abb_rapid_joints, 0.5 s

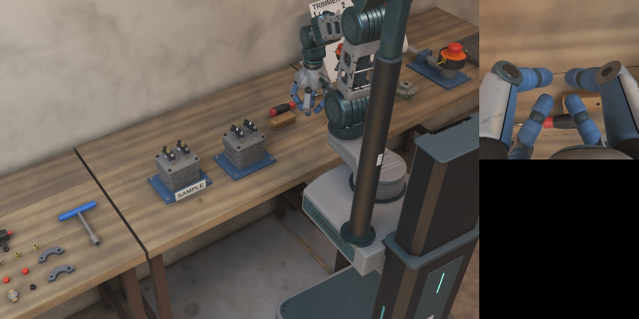R joints 3 4 -12 142 0 50 -50, 445 -33 925, -1 0 -100, 72 69 0, 28, tips 0 -24 158, 23 0 158, 0 23 157, -23 0 157. Torso joints 568. Base. Camera -764 876 2018, 66 -35 -66, -49 -87 -2
MoveAbsJ [2.9,3.8,-12.2,142.2,-0.1,50.4,-50.5], vmax, fine, tool0;
g_MoveTo 27.8;
Set_thumb [0.0,-23.5,157.8];
Set_index [22.9,0.0,157.6];
Set_middle [0.0,23.3,157.1];
Set_ring [-23.0,0.0,157.2];
Set_torso [567.7];
Set_base [0.0,0.0,0.0];

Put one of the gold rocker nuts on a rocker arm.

MoveAbsJ [18.0,-3.1,1.3,141.8,0.2,37.1,-86.0], vmax, fine, tool0;
g_MoveTo 28.1;
Set_thumb [0.0,-23.6,157.8];
Set_index [23.3,0.0,157.7];
Set_middle [0.0,23.6,157.3];
Set_ring [-23.3,0.0,157.4];
Set_base [0.3,0.0,0.0];
